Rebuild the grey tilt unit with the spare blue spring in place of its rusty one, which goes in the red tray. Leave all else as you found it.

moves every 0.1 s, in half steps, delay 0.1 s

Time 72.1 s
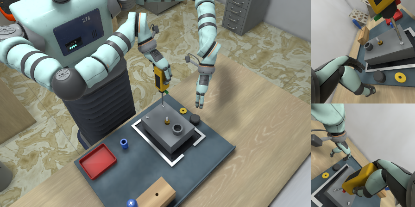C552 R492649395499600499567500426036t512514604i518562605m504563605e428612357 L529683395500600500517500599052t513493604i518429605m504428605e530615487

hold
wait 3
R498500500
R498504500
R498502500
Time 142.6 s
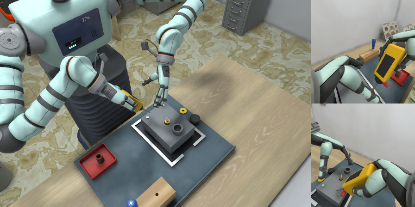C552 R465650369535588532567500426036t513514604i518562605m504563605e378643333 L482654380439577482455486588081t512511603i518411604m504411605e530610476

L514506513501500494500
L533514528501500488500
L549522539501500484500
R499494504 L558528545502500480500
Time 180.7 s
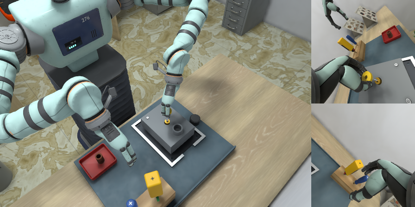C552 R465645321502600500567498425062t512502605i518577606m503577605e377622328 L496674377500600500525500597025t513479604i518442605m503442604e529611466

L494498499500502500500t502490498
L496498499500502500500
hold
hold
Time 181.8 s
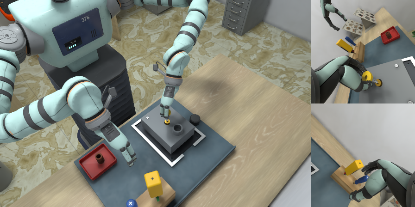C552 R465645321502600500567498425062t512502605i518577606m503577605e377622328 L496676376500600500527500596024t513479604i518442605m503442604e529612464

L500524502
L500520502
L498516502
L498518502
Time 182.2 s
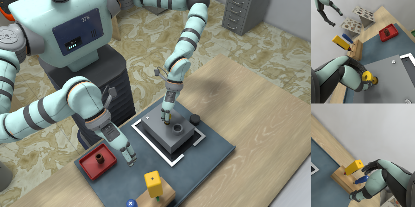C552 R465645321502600500567498425062t512502605i518577606m503577605e377622328 L496682376499600501527499596024t513479604i518442605m503442604e529616463

L500522502t500493498i500505499
L500524502t500497500i500502500m500501500
L498520502t500501500i500499500m500499500
L497512503t500501500i500499500m500498500
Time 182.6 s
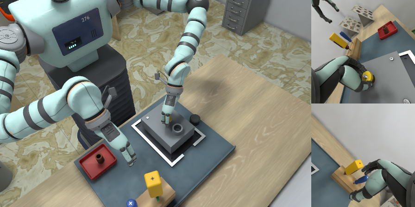C552 R465645321502600500567498425062t512502605i518577606m503577605e377622328 L496687376499600501527499596025t513480604i518442605m503442604e528619463

Lt500502500i500498500m500498500
Lt500502500i500497500m500497500
Lt500506500i500494500m500494500
Lt500507500i500494500m500493500
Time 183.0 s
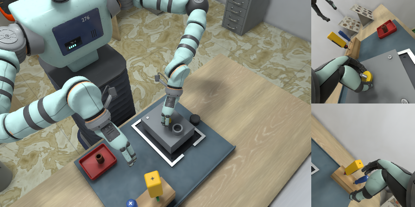C552 R465645321502600500567498425062t512502605i518577606m503577605e377622328 L496689376499600501527499596029t513482605i518439605m503440605e528620463

Li500495500
hold
hold
Lm500499501
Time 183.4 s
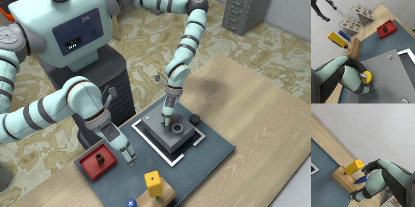C552 R465645321502600500567498425062t512502605i518577606m503577605e377622328 L496689376499600501527499596043t513488605i518433605m503433605e528620463

L498492502t500502500i500499500m500498501
L498472502
L502452502500498500500t500502500i500498500m500498500
L513448507500490500500t500505500i500494500m500495500
L526454512500482498500t500505500
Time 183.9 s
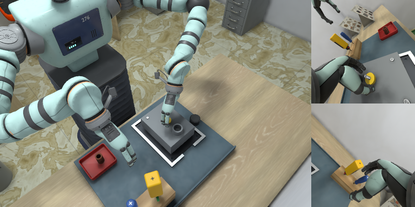C552 R465645321502600500567498425062t512502605i518577606m503577605e377622328 L496684376499600501526499596046t513490605i518432605m503431606e528617463

L539472519500474500500
L546488522500468500500
L550496523500466500500
L551498521500466498500
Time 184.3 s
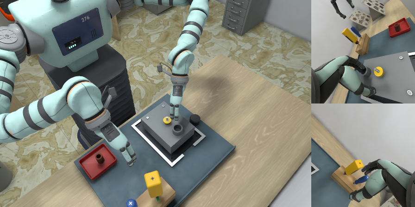C552 R465645321502600500567498425062t512502605i518577606m503577605e377622328 L505678380499600501507499600055t513494605i518427605m503427606e530613470

L548498523500466498500
L548496523498466498500
L549496521498468498500
L547502520500468500500e501496515
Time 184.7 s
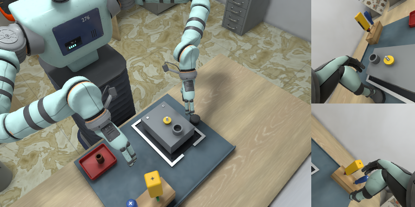C552 R465645321502600500567498425062t512502605i518577606m503577605e377622328 L516678384500600500481500598055t513495605i518427605m503427606e530612476

L541518519500468500500
L532536515500470498500
L518554510500478498500
L507562506500484500500
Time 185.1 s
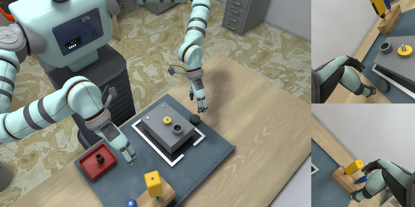C552 R465645321502600500567498425062t512502605i518577606m503577605e377622328 L526682388500600500458500591055t513495605i518427605m503427606e531614478

L500550502500490500500
L498532502500494498500
L496516501
L498506502498498500500
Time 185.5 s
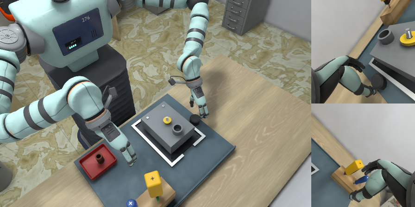C552 R465645321502600500567498425062t512502605i518577606m503577605e377622328 L527694388500600500450499587055t513495605i518427605m503427606e530622477

hold
hold
L500498500
hold
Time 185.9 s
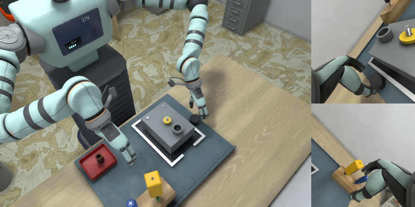C552 R465645321502600500567498425062t512502605i518577606m503577605e377622328 L527695388500600500449500586055t513495605i518427605m503427606e530623477

hold
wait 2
L496516501t500499500i500501500m500501500
L494534501
L492540498
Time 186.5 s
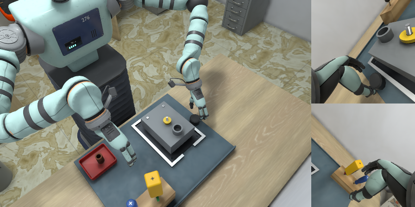C552 R465645321502600500567498425062t512502605i518577606m503577605e377622328 L527697388500600500449500586055t513495605i518427605m503427606e530624476

L494540499t500497500i500503500m500503500
L494532499t500492500i500509500m500508500
L496520501t500498500i500501500m500501500e496510489
L498508502t500493500i500504500m500502500e500502492
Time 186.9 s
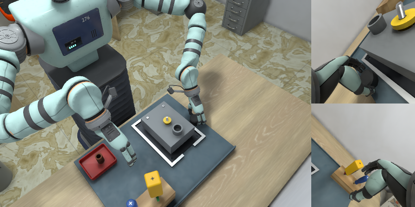C552 R465645321502600500567498425062t512502605i518577606m503577605e377622328 L526706388500600500449500586048t513491605i518430605m503430606e528630475

Lt500497500i500504500m500504500
Lt500496500
Lt500501500i500502500m500506500
Lt500495499i499502499m500501499
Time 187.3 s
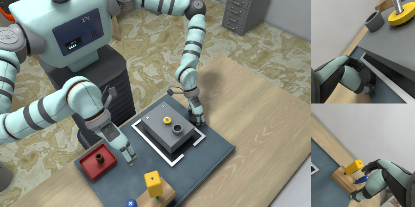C552 R465645321502600500567498425062t512502605i518577606m503577605e377622327 L526707388500600500449500586040t513487605i518434605m503435606e528631474

Lt501488498i499506499m500502499
Lt501487498
Li500506499
L498492502t500488498i500509499m500505499
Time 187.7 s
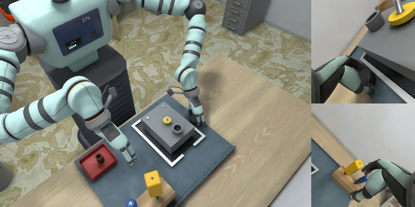C552 R465645321502600500567498425062t512502605i518577606m503577605e377622327 L526707388500600500449500586038t513485604i518435605m503435605e528631474

L498470502
L498444502
L498420502t500488498m501505499
L498404502t501486498i499510499m501506499
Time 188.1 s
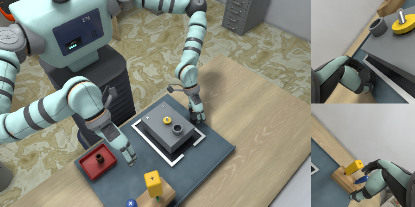C552 R465645321502600500567498425062t512502605i518577606m503577605e377622327 L526701388500600499449500586037t513485604i518436605m503435605e529627475

L492396498t501484497i499511498
L485400495502498500500e503438495
L475428491502486500500
R498498502 L464458486500472500500
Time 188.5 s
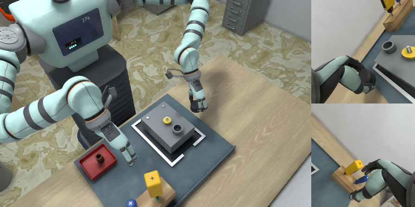C552 R465645321502600500567498425062t512502605i518577606m503577605e377622327 L524680387500600500449500586037t513485604i518436605m503436605e531614477

L455480482500466500500
L447494478500464500500
L445500478500464498500
L445500478500466498500
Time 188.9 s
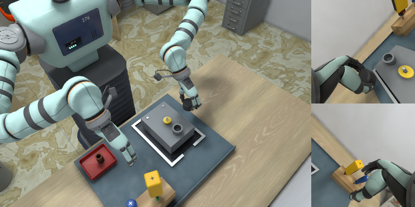C552 R465645321502600500567498425062t512502605i518577606m503577605e377622328 L515675383500600500430500571037t513485604i518436605m503436605e529612466

L445500478500466500500
L447500480500466500500
L452500483500468500500
L460498485500472500500
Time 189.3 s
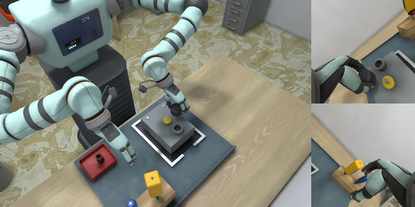C552 R465645321502600500567498425062t512502605i518577606m503577605e377622327 L503676378500600500413500550037t513485604i518436605m503436605e524613450

L472498490500480500500
L479498493500488500500
L486498497500494500500
L494498501500496500500
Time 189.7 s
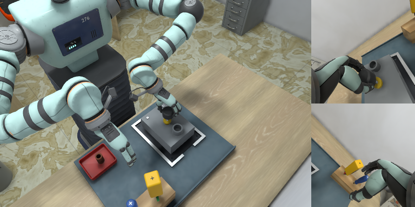C552 R465645321502600500567498425062t512502605i518577606m503577605e377622327 L496676375500600500407500536037t513485604i518436605m503436605e519612440

hold
hold
hold
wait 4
L500502502498500498500
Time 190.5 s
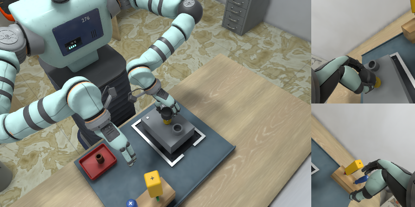C552 R465645321502600500567498425062t512502605i518577606m503577605e377622327 L496676375500600501406500534037t513485604i518436605m503436605e518611439

L500510502499500496500
L500512502
L500512502
L498512502
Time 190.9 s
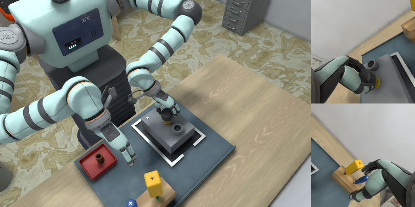C552 R465645321502600500567498425062t512502605i518577606m503577605e377622328 L496679375502600500406502534037t513485604i518436605m503436605e518613438

L498514502
L500514502
L500512502
L499506504
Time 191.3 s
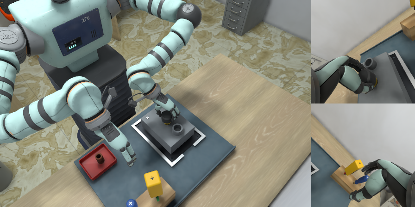C552 R465645321502600500567498425062t512502605i518577606m503577605e377622328 L496682375502600500406502534037t513485604i518436605m503436605e518615438

L499500504
hold
hold
L499500504500546500500
L499500504500592500500e541516574
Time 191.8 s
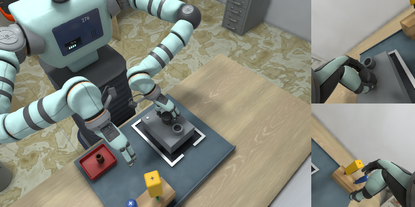C552 R465645321502600500567498425062t512502605i518577606m503577605e377622328 L496683375502600500406502534037t513485604i518436605m503436605e518616438

L499500506500606500500
L501500506500610500500
L501500506500610502500e525480571
L501500506500608502500
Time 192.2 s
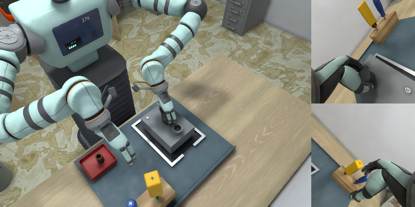C552 R465645321503600500567498425062t512502605i518577606m503577605e377622327 L495684375502600499455501589037t514485604i518436605m503436605e526618455

L501500506498592502500e505454515
L501500504498574502500
L503500503500564500500
L504500501500566500500e499516496
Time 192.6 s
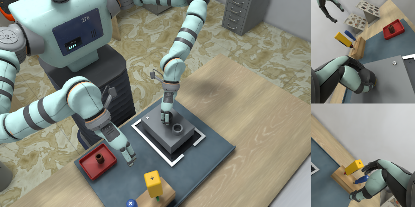C552 R465645321502600500567498425062t512502605i518577606m503577605e377622327 L495684376501600498523502597036t514485604i518436605m503436605e528608460

L504500501500572500500t498485497i500511498m500506498
L503500503500578502500
L504500501500590502500
L502500500500602502500
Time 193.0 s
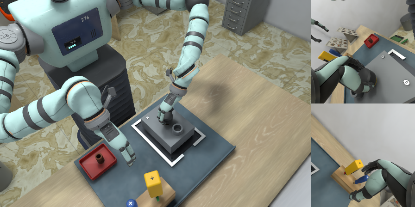C552 R465645321503600500567498425062t512502605i518577606m503577605e377622328 L496684376500600499570501572036t515485604i518436605m503436605e527615459

L502498498500608502500
L500498498500610500500e450538409
L498498498498608500500
L498498498500608500500t497487498i500509499m500505499e432522407
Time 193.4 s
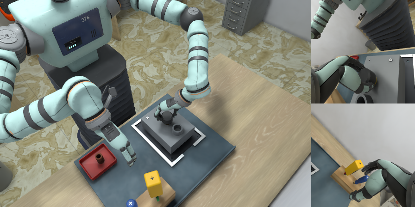C552 R465645321502600500567498425062t512502605i518577606m503577605e377622328 L496684376498600499600502499036t514485604i518436605m503435605e520625444

L498498498500596500500t499495500i500504500m500502500
L497498497500574500500t500501500i500499500m500499500
L496498499500510498500t500501500m500499500
L496500501500438498500t499502500i500499500m500498500
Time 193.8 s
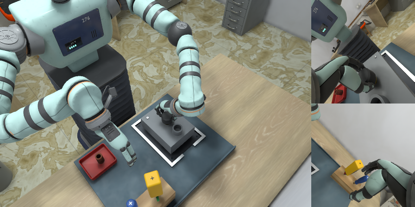C552 R465645321502600500567498425062t512502605i518577606m503577605e377622327 L497684376497600501576503435038t515485605i519434605m503435605e508627429

L499498504500402498500t499502500i499498500m500498500
L501498504500392500500t499504500i499496500m500495500
L499496504498390500500t499505500i499497500m500496500
L499496504498392500500
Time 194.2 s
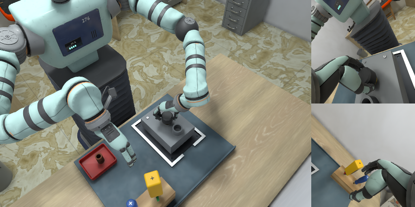C552 R465645321502600500567498425062t512502605i518577606m503577605e377622327 L496684375498600500600502492044t514489605i518432605m503432605e518630442

L499496504500392500500t499502500i500499500
L500496502500390500500
L500498502500394500500
L498498502498400500500
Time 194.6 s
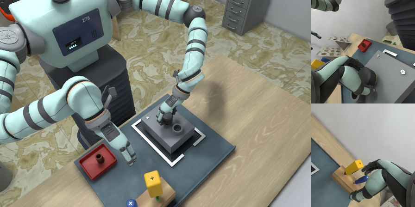C552 R465645321502600500567498425062t512502605i518577606m503577605e377622327 L496684376500600500572500569050t513492605i518430605m503429605e526629461

L495496503498404500500e504492517
L496496501500404502500e495528505
L498496500500398502500
L500496500498394500500
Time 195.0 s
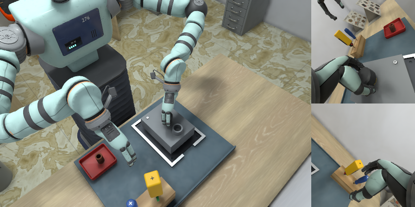C552 R465645321502600500567498425062t512502605i518577606m503577605e377622328 L496684376500600501506499600050t513492605i518429605m503429605e528627466

L500496500498392498500
L500496500500390498500
L500496500500398498500t500495500i500505500m501505500
L498496500500416498500
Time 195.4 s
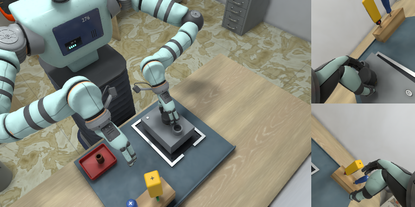C552 R465645321502600500567498425062t512502605i518577606m503577605e377622328 L496684376499600500430499572050t513492605i518429605m503429605e523634455

L498496500502440498500t500495500i500505500m500505500
L500498502502472498500t500496500i500505500m500505500
L499496504t500499500m500505500
Lt501495500m500501500
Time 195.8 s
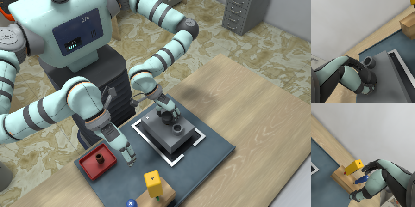C552 R465645321502600500567498425062t512502605i518577606m503577605e377622328 L496684375500600499406500534041t513488605i518435605m503434605e518634445

Lt501488498i499506499m500503499
L499498504500520500500t501483497i499509498m500504498
L499498504500562500500m500505498e522506550
L499498504500596500500t500483497i500512498m500507499
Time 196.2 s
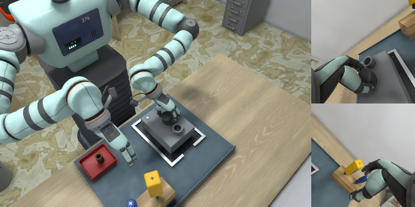C552 R465645321502600500567498425062t512502605i518577606m503577605e377622328 L496684376500600500408500540038t513486604i518436605m504435605e519634446

L501498504500608500500t500484497m500507499
L502498502500610502500
L500498502500610502500
L499498504500608500500
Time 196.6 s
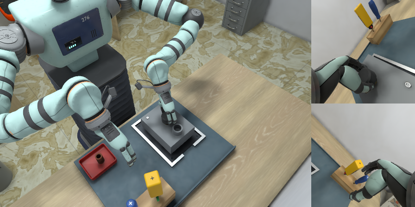C552 R465645321502600500567498425062t512502605i518577606m503577605e377622328 L496684376499600501462499593037t514486604i518436605m503435605e525633461

L499498504500606500500
L502498502500604502500
L502498502500606502500
L502498502500608502500
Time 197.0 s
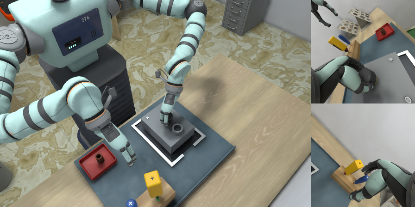C552 R465645321502600500567498425062t512502605i518577606m503577605e377622328 L496684376501600501542498591037t513485604i518436605m503435605e527627465

L502498502500608502500
L500498502500608502500
L500498502500610500500t498484497
L500496502500610500500
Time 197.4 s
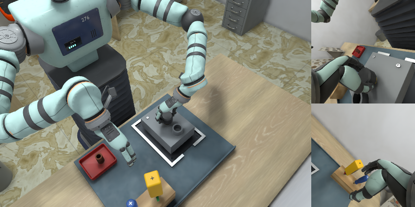C552 R465645321502600500567498425062t512502605i518577606m503577605e377622328 L496684376500600500595500531037t514485604i518436605m503435605e522631452

L500498502502610500500
L500498502500604498500t500491499i500507499m500505499
L500496500500586498500t501498500i500501500m500501500
L500496500500546498500t501501500i500499500m500499500
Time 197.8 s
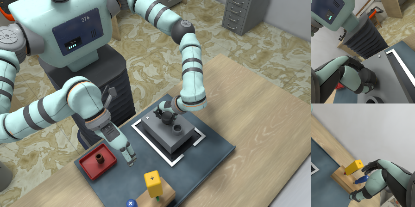C552 R465645321502600500567498425062t512502605i518577606m503577605e377622328 L496684376500600500588500452038t512486604i518436605m503435605e512629433

L500498502500472498500t500501500i500499500m500498500
L499498504500416500500t499502500i500498500m500498500
L501496504500396500500t500502500i500498500m500497500e553512575
L501496504500390500500t500505500i500495500m500496500
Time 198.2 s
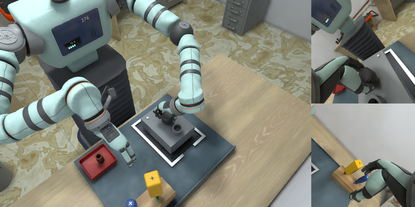C552 R465645320503600500567498425062t512502605i518577606m503577605e377622328 L496684375501600500592500462042t513488605i518433605m503433606e513630435

L499496504500390502500
L500496502498390502500t500503500
L500498502498390500500i499500500e532486579
L500498502500392500500
